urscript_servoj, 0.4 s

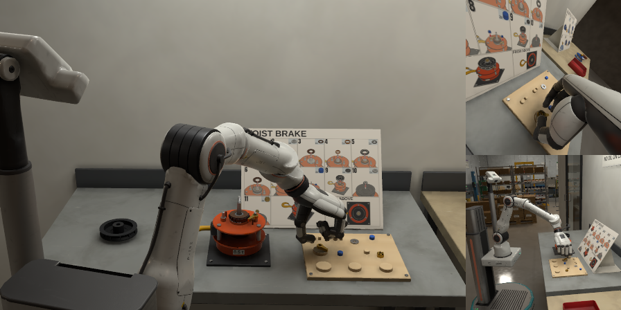R joints 12 18 99 -53 51 59, 664 -218 858, 0 0 -100, 50 -86 0, 11, tips 25 44 155, 25 90 156, 9 61 106, -14 57 94, -30 56 84. Torso joints 357. Base. Camera -734 -374 1648, 90 26 -36, 27 -96 0
servoj([0.2154, 0.3132, 1.7299, -0.9321, 0.8817, 1.0343])
rq_move(235)
set_thumb([0.025, 0.044, 0.155])
set_index([0.025, 0.090, 0.156])
set_middle([0.009, 0.061, 0.106])
set_ring([-0.014, 0.057, 0.094])
set_little([-0.030, 0.056, 0.084])
set_torso([0.357])
set_base([0.000, 0.000, 0.0000])

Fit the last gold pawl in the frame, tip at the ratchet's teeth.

servoj([0.2185, 0.3307, 1.7413, -0.9469, 0.8501, 1.0726])
rq_move(236)
set_thumb([0.024, 0.044, 0.154])
set_index([0.025, 0.090, 0.157])
set_middle([0.008, 0.062, 0.106])
